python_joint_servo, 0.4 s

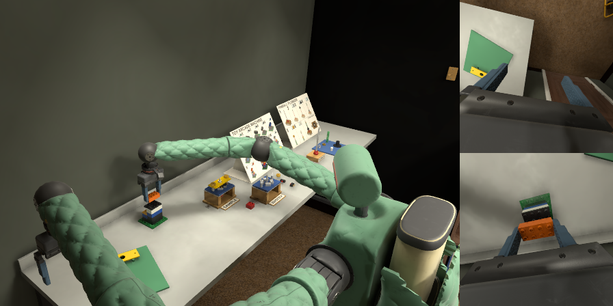R joints 101 6 -93 63 100 -92 54, 914 145 136, 0 0 -100, -5 100 0, 62. L joints 12 113 1 100 115 -98 10, 563 697 317, 0 0 -100, 0 100 0, 110. Torso joints 496. Base. Camera -234 1013 1009, 57 -70 -43, -77 -64 2
right.servo_j([1.756, 0.102, -1.632, 1.100, 1.751, -1.609, 0.943])
right.gripper.move(0.062)
left.servo_j([0.208, 1.980, 0.014, 1.747, 2.005, -1.714, 0.169])
left.gripper.move(0.110)
torso.move(0.496)
base.move(0.000, 0.000, 0.000)

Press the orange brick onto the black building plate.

right.servo_j([1.746, 0.090, -1.630, 1.080, 1.742, -1.608, 0.917])
right.gripper.move(0.050)
left.servo_j([0.208, 1.979, 0.013, 1.747, 2.004, -1.713, 0.169])
